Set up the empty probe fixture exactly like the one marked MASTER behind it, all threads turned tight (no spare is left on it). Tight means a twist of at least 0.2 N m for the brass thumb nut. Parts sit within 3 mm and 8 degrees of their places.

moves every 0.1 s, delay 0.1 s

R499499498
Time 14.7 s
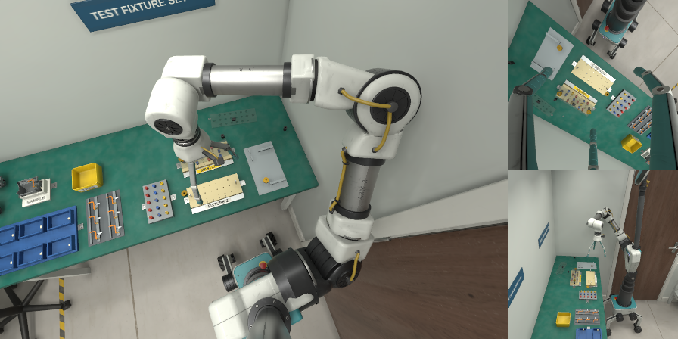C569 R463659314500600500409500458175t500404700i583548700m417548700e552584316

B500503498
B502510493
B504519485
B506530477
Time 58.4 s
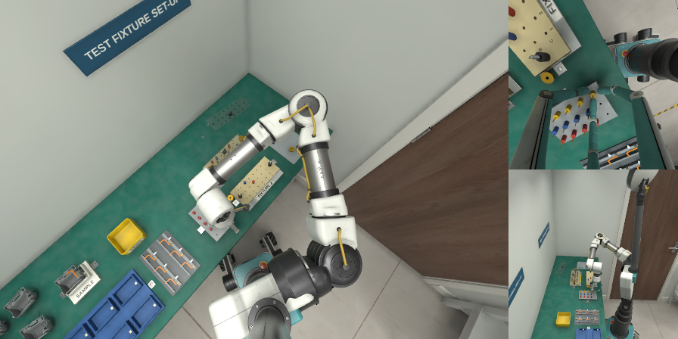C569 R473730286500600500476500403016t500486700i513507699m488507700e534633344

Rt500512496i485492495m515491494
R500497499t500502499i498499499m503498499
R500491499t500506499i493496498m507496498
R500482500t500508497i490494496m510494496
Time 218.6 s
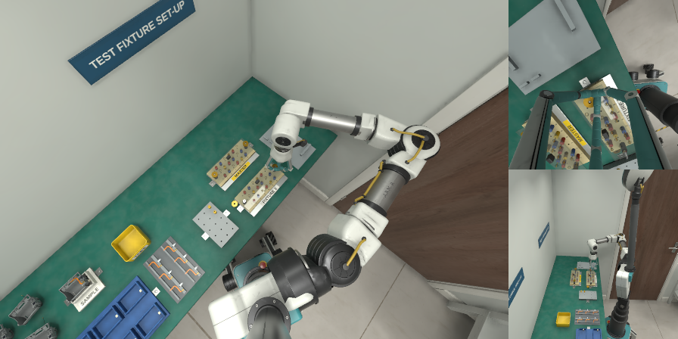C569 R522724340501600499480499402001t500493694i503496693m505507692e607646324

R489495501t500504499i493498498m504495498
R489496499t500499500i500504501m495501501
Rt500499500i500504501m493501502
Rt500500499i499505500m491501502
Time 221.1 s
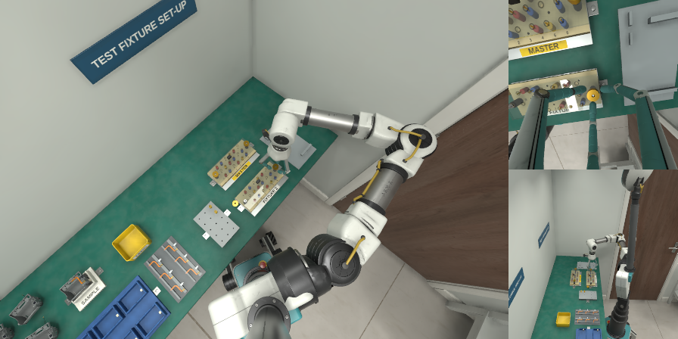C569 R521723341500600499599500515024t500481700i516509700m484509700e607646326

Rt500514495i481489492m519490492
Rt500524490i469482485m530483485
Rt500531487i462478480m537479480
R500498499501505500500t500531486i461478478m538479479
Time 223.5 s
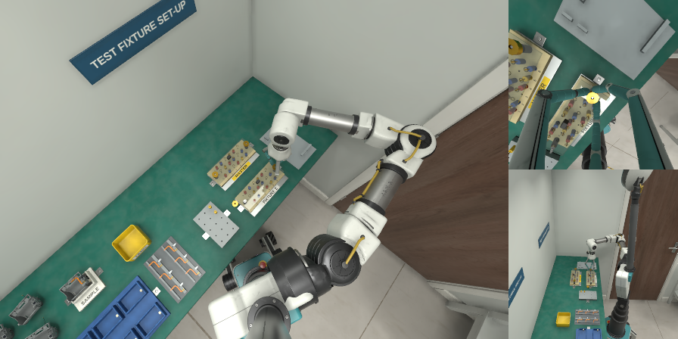C569 R520723342500600500580500440021t500484697i514497697m488516699e607647325

R498498495500496500500t500499500i499502499m497500500e502498498
R499497496500490500500t500495500i502506499m494501500
R500497497500477500500t500492501i506511501m494499500
R500498497500464500500t500492501i507513501m495497500
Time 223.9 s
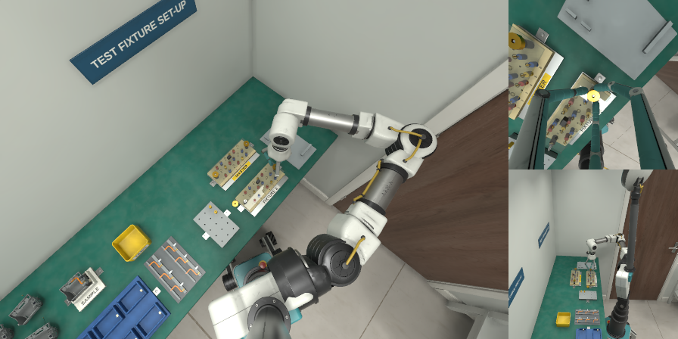C569 R520723341500600500586500449030t500478698i519502697m482516699e607646326

R500499498500450500500t500497501i506513502
R499500499500445500500i501506501e503501498
R499500499500457500500t500501501i499501501m499499500
hold
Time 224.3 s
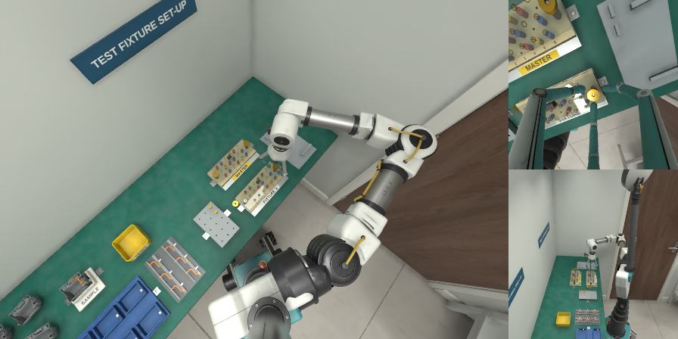C569 R521723341500600500600500503037t500475699i522514699m480513699e608646325

hold
R500499499i499499500
hold
hold
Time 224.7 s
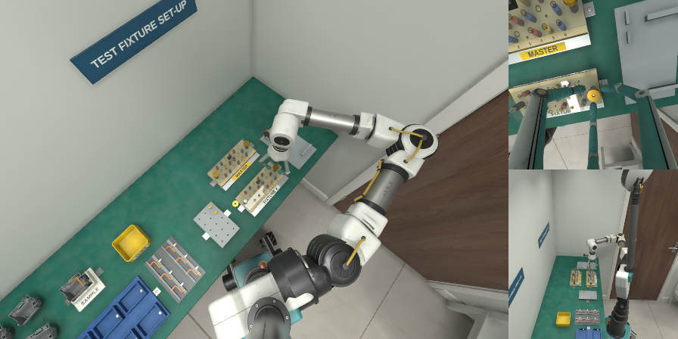C569 R521723341500600500599500510036t500475700i521512699m479512699e608646325

Rt500506500i496498500m504497500
Rt500511500i491495500m509495500
Rt500511500i491495500m509494500
Rt500507497i490494497m509495497
Rt500519491i477487489m522487489
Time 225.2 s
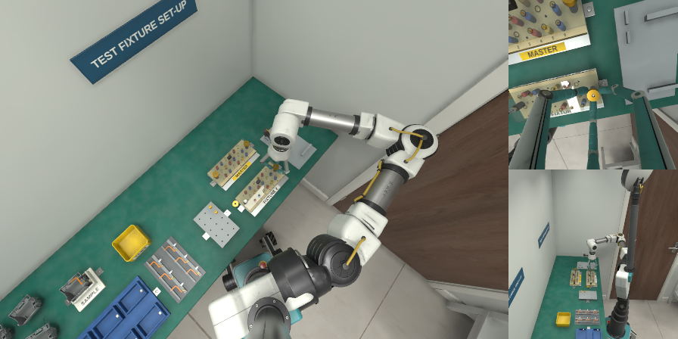C569 R521723341500600500599500510021t500483700i515509700m485508700e608646325

Rt500529487i465480481m534480482
R499498499500504500500t500530487i464480480m535480481
R500498499500513500500t500530487i463479480m537479480
R500498499500521500500t500530487i463479479m538479479
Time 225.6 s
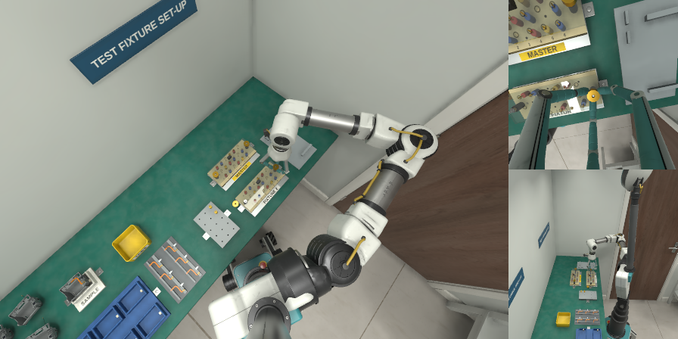C569 R521723341500600500600500508018t500485698i513507698m486508698e608646325

R500498499500525500500m538478479
R500498500501526500500
R500498500501527500500i461483480m536475479
R501498500501527500500i460486480m535473479
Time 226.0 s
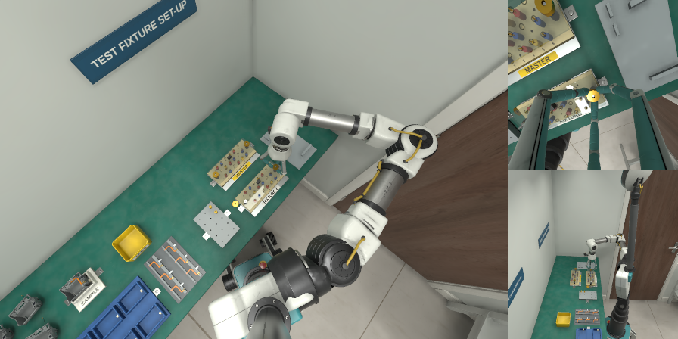C569 R521723341500600500598500480017t500486697i515503698m489511698e608647325

R501498500500527500500m533471479
R501498501500527500500i459489480m532469478
R502498501500527499500i458492480m531467478e503497498
R502498501500523499500i458494481m529465479
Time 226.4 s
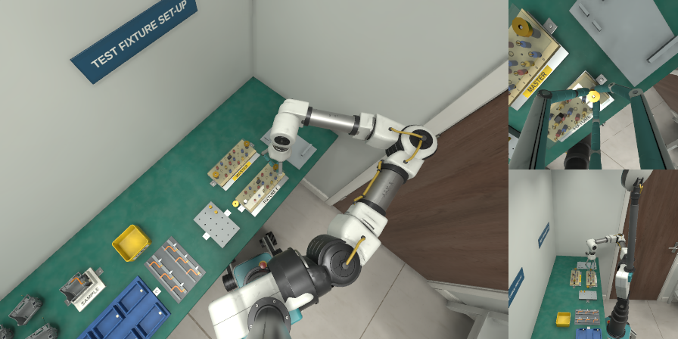C569 R521723341500600500587500451017t500486697i514500697m491514698e608647325

Ri458496481m528462479
Rt500527489i463500484m528460479
Ri465503485m529459478
Ri466505486m529458477
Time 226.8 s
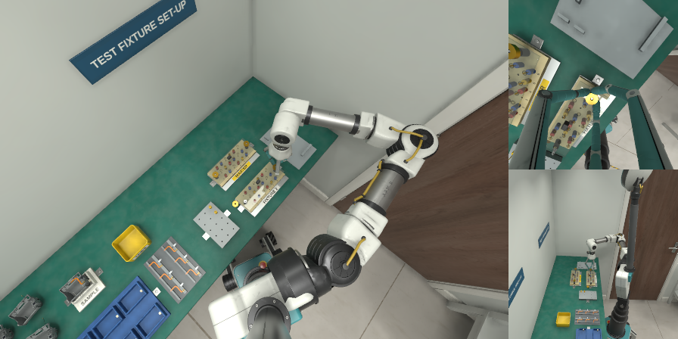C569 R521723342500600500578500437014t500487697i508497696m488515698e608646325

Ri466506486m528457477
R498497496t500520492i475500490m527469483
R497497495t500507498i491501498m509489497
R497497494t500499500i500501500m500501500
R497498494t500499500i500501500m499500500
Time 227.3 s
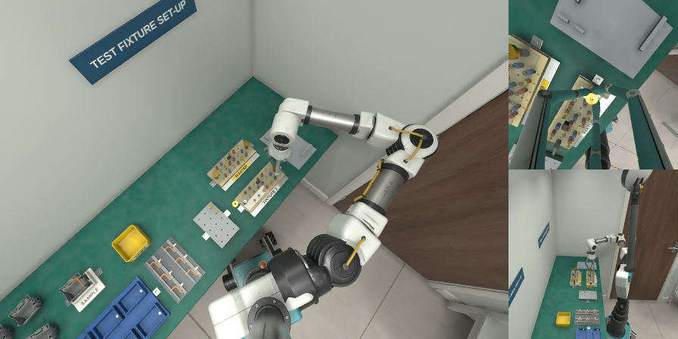C569 R521723342501600500577500437016t500486697i510497697m488515699e607646325

Rt500499500i500501499m498500500
R498498495500496500500t500499500i499502499m497500500
R499497496500490500500t500497500i499503499m495502500
R499497497500477500500m497501500
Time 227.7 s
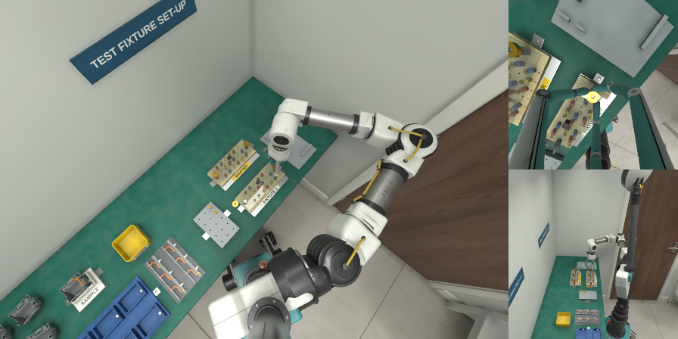C569 R521723341500600500579500438023t500483697i515498697m486516698e607646325

R500498497500465500500t500498499i497503498m499500500
R500498498500460500500t500500499i496503498
R500499498500459500500t500502500m501500500
R499499498500461500500i495501498e502499498
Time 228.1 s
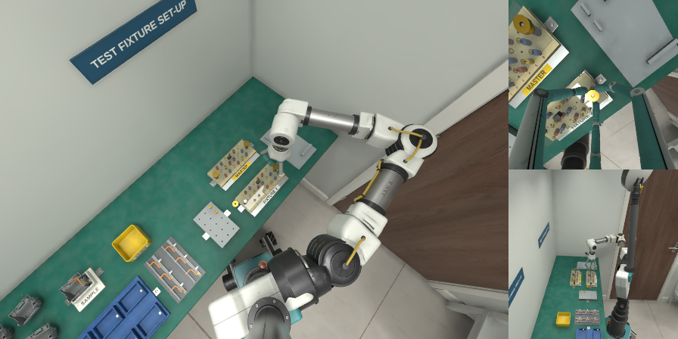C569 R521723341500600500596500471026t500481696i516502696m484517698e607647325

R499500498500464500500i495499498
R499499498500474500500i494498499
Rt500502499
Ri494495498
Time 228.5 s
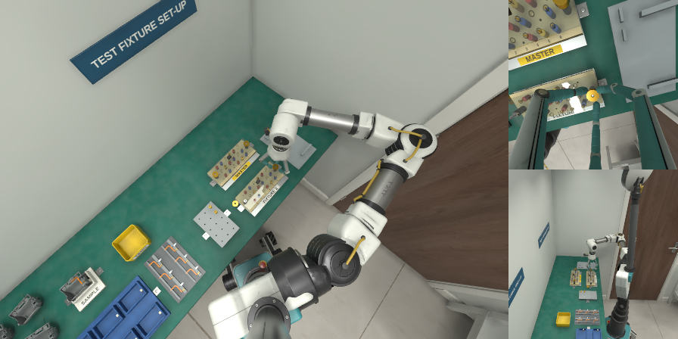C569 R521723341500600500600500509026t500481697i515505697m484517698e607646326

Rt500503499i494494498
Ri494493498
Ri494492497
Rt500504499i494492497
R499499497i493492497
Ri493492497
Rt500504499i492491497
Rt500505499
Ri491491496
hold
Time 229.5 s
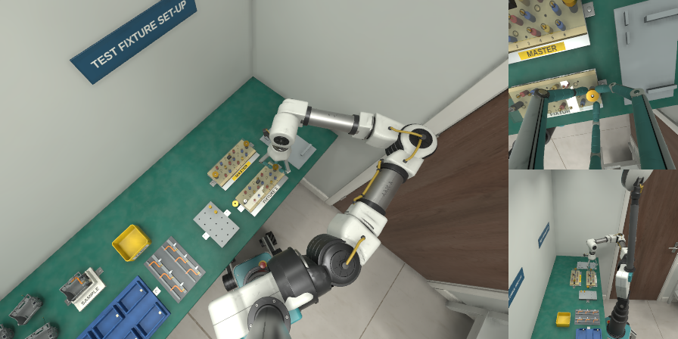C569 R521723341500600500599500511025t500482697i515501697m484517698e607646325

hold
R499499496t500495502i499506502m500492501
Ri501508502m504489501
Rt500502500i493502499m504492498
Rt500518494i476489490m519488490
R499499499t500530489i461480481m532481482
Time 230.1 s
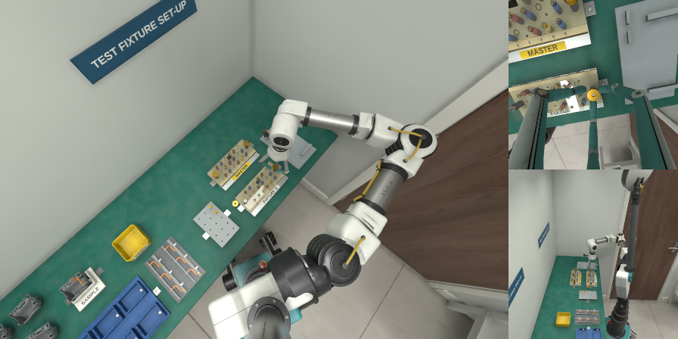C569 R521723341500600500599500511022t500481698i516507699m487508698e607647326

Rt500528488i459478478m534480481
R499498499500505500500t500523491i463481482m530483485
R499498500500513501500t500526489i459479478m533481482
R499498500500521501500i458479478
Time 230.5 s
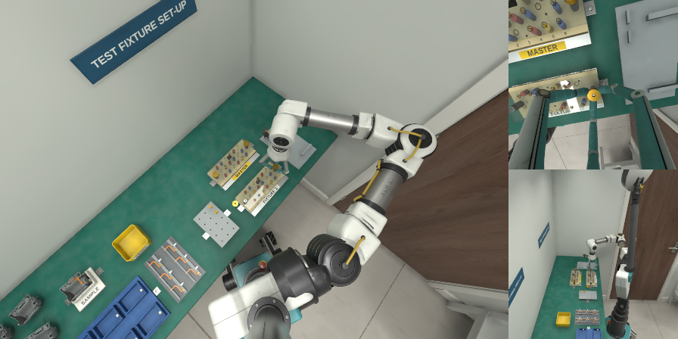C569 R520723341500600500600500509018t500484697i516506698m488507697e607647326

R500498500500526500500
R500498499500527500500t500522491i462483481m530481484
R499498499499527500500t500519494i466488485m526482487
R500498499500527500500t500515495i469492488m521482489
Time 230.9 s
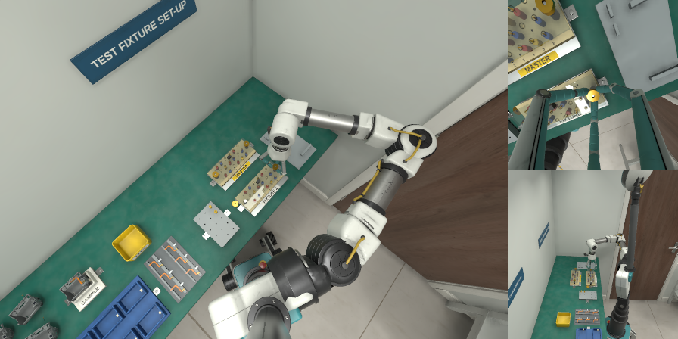C569 R520723341500600500598500480018t500485696i515503698m489511697e608647326

R500498499500527500500i468494487m520480489
R500498499500527500500t500517494i466495486m521477488
R500498499500527500500t500520492i462494483m524474485e502499498
R500498499500522500500t500523491i458494481m527470482
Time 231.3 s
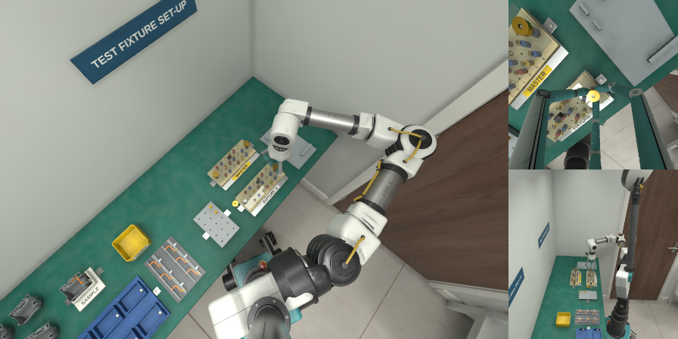C569 R520723341499600500587500451018t500485696i515500697m491513697e608647325

R500498498500514500500t500525490i456495480m527467481
Ri457498481m526464481
Ri460501482m525463481
Ri461503483m524462481
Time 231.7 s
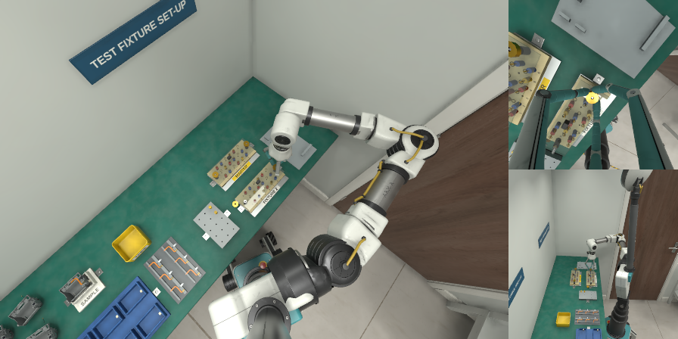C569 R521723341499600500578500437015t500486696i510497696m490514697e608646324

Ri461505483m524461481
Rt500518493i470498488m523473486
R497497494t500506498i490500497m507490497
R496497493t500499500i501500500m500501500
Rt500499500i500501500m499500500
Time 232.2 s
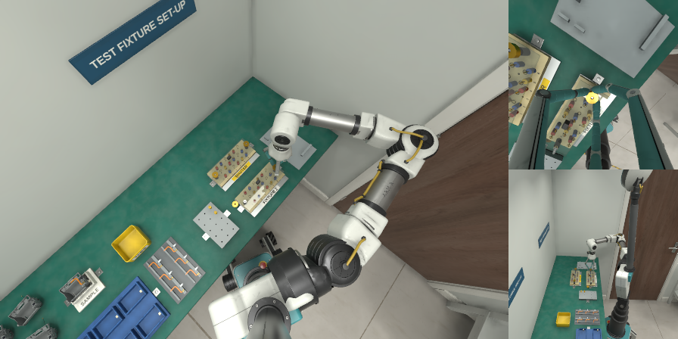C569 R521723341499600500578500437018t500484696i512497697m490515697e607646324

R497498494t500499500i499502499m498501500
R498498495500495500500t500499500i498502499m497501500
R499497496500490500500m497501500
R499497497500477500500i495503498
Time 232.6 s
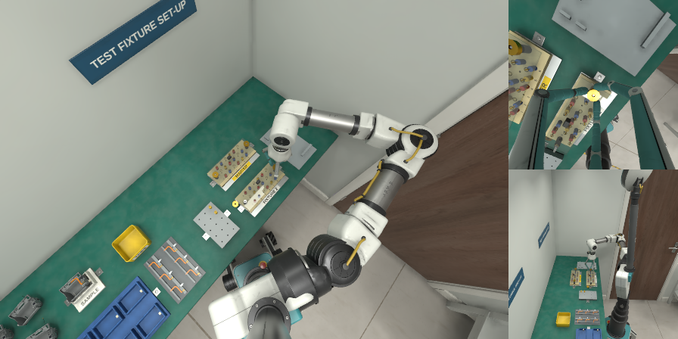C569 R520723340499600500579500439025t500481697i519497698m488516697e608646325

R499498498500464500500i494503498
R499499498500448500500i493502498e503500498
R500500498500441500500t500501500i492501498
R499499498500454500500t500502499i491499497
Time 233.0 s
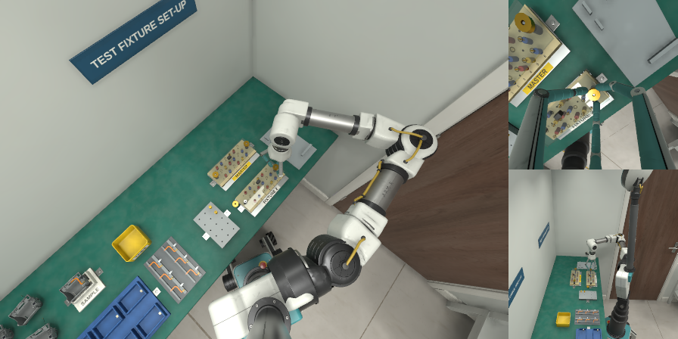C569 R520723340500600500597500476026t500481697i518502698m486516697e608646325

R499499497500473500500i491497497
Rt500502499i491495497
R499499497t500503500i491493497
Ri491492497
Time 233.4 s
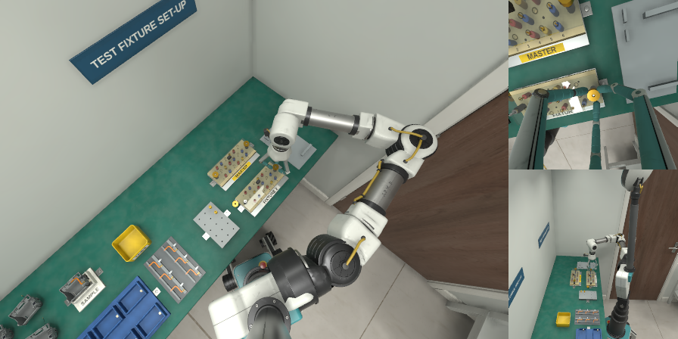C569 R520723340500600500600500508025t500482696i516505697m486516697e608646325

Ri490490496
Rt500493502i500505501m498493502
Rt500493503i501506502m502490502
Rt500502500i493500499m502493499
Rt500519494i476488491m518488491
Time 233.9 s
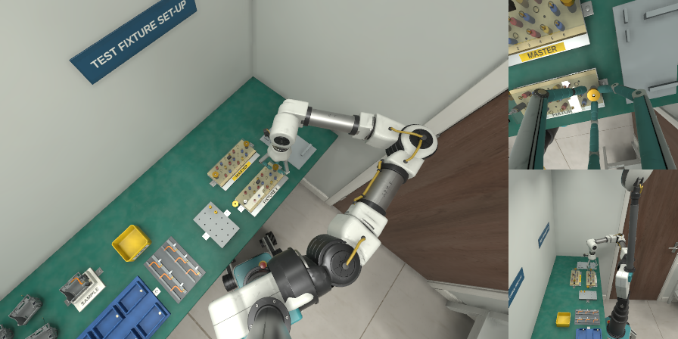C569 R520723340500600500600500508026t500478699i517509699m486508699e608647325

Rt500530488i462479481m531482482
Rt500527489i459478478m534481481
R499498499500505500500t500522491i463480481m529484485
R499498499500513500500t500525490i459478478m533482483
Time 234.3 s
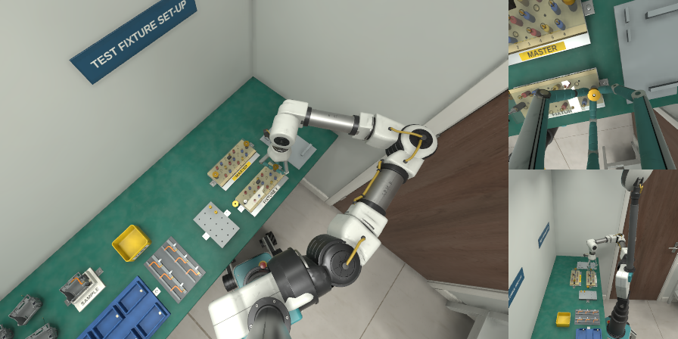C569 R520723340500600500600500509018t500485696i516508698m488507697e608647325

R499498499500521500500
R499498500500525500500i458479478m532481483
R500498501500527500500i456481478
R500498501500527500500
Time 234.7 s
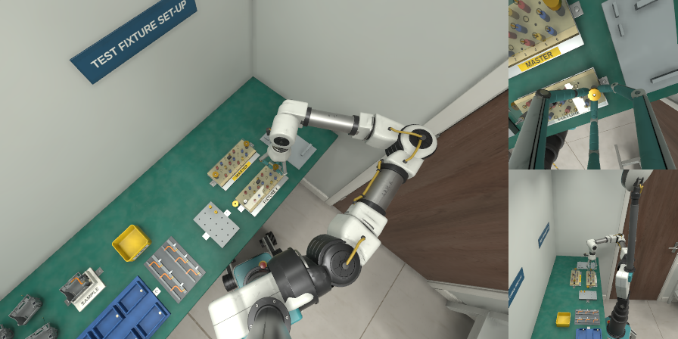C569 R520723340500600500599500486018t500485696i517505698m490509697e608647326

R500498500500527500500t500518494i465490485m523481487
R500498500500527500500t500515495i469495487m519481489e501498498
R500498500500527500500i468497488m518479489
R501498499500527500500t500518493i464496485m522475486
